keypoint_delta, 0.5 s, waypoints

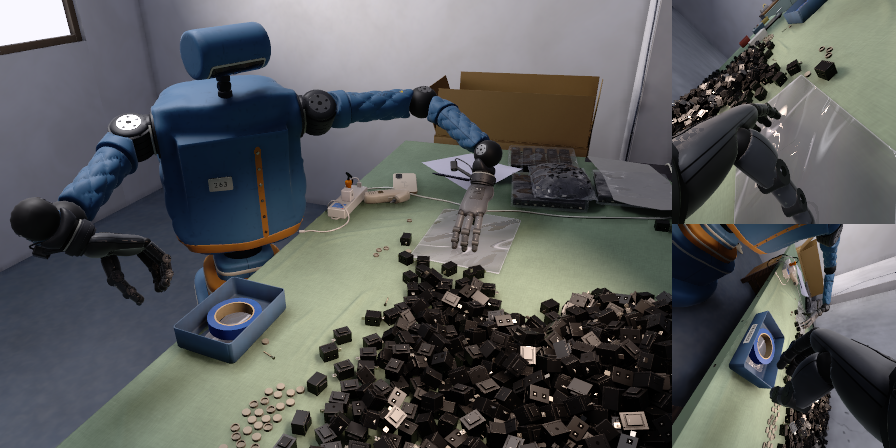R -368 520 813, 45 84 -31, 62 -5 78, 28, tips 17 24 124, 25 68 125, 6 69 125, -15 69 121. L 313 665 1239, 0 100 -1, 45 1 89, 96, tips 17 29 113, 31 -122 113, 6 -123 114, -20 -123 111. Camera 1420, -2 44 90, 100 5 0

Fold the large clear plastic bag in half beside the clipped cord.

R501500500495500496501500503t500500500i500500500m500499500r500500500 L500500500500500501500501501t499486508i500509504m500506502r500507505
